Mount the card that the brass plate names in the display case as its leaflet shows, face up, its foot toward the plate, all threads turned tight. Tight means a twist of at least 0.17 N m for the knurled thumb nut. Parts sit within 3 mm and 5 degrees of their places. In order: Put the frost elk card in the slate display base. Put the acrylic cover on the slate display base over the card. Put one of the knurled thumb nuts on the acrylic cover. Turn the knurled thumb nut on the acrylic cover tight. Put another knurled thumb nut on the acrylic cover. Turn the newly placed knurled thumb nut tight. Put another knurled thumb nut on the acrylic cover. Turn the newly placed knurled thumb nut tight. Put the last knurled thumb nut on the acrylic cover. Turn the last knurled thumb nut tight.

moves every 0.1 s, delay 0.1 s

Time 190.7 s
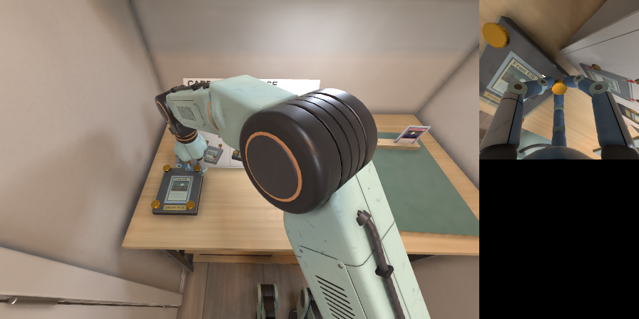C551 R462625345500600500599500515020t500482646i516509646m484509646e515531283

R500500500501555500500
R500500500500552500500
R500500500500533500500
hold
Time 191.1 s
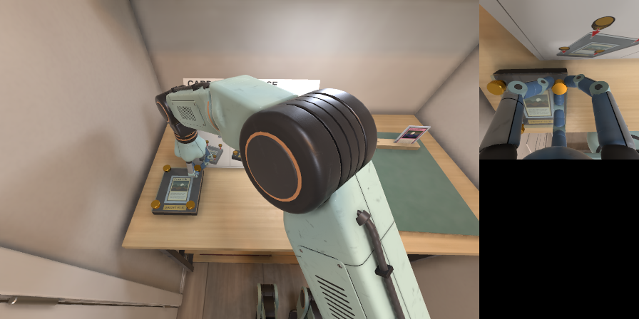C551 R462625345500600500581500442020t500483646i516509646m484509646e515532283

Rt500506497i491496496m509493495
R500500500500500500500t500504498i493497497m507495496
Rt500503499i495498498m506496497
R500500500500498500500t500501499i498499499m502499499
R500500500500493500500t500499500i501501500m499500500
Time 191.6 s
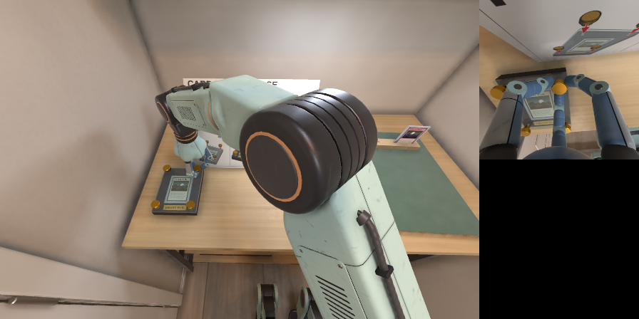C551 R462625345500600500579500439021t500482646i517509646m484509646e515531283

R500500500500475500500t500497500i502502500m497502500
R500500500500455500500i502501500
R500500500500446500500i502501500
R500500499499444500500t500499500m499501500
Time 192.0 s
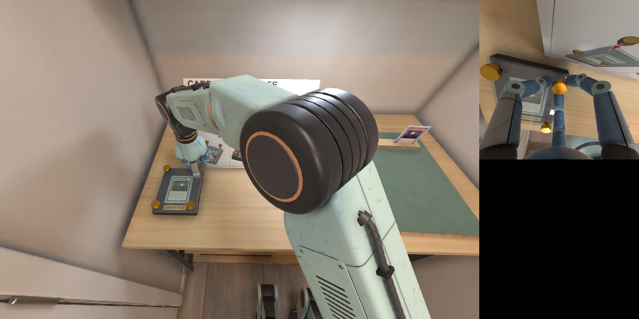C551 R462625345500600501598500482026t500479646i519510646m482510646e515531283

R500500500499444500500t500498500i501501500m499501500
R500500500499446500500m499501500
R500500500500445500500
R500500500500445500500
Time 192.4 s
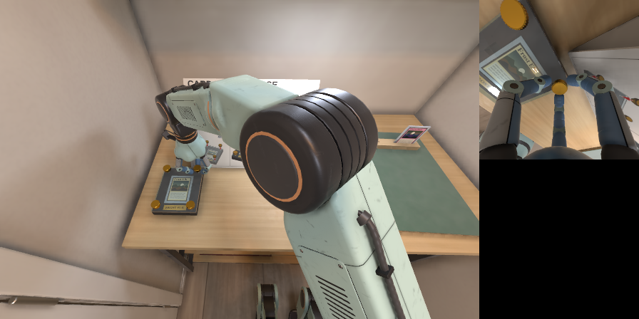C551 R462625344500600500579500562029t500477646i520511646m481511646e515531283

R500499500499445500500
R500500500499446500500
R500500500499445500500
R500500500500444500500
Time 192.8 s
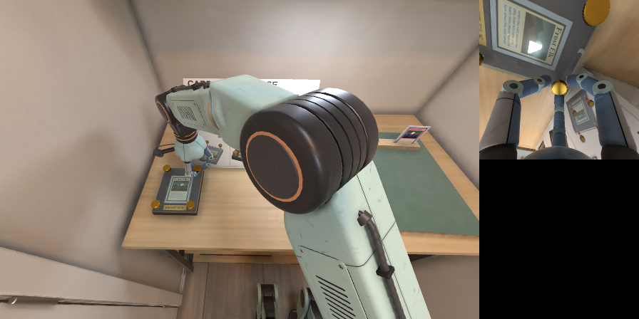C551 R462625344500600500507500600030t500477646i520511646m480512646e515531283

R500500500500445500500
R500500500499446500500
R500500500499445500500
R500500500500445500500
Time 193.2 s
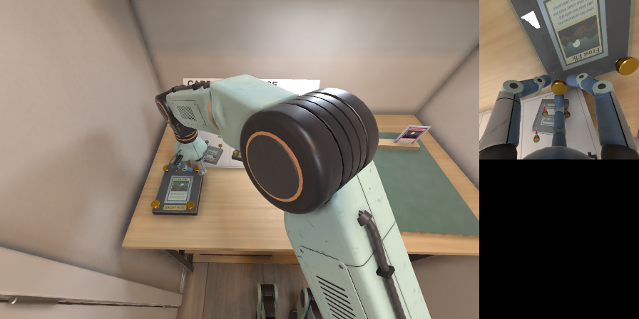C551 R462625344500600500430500571030t500477646i520511646m480512646e515531283

R500500500500445500500
R500500500500445500500
R500500500500445500500
R500499500500445499500
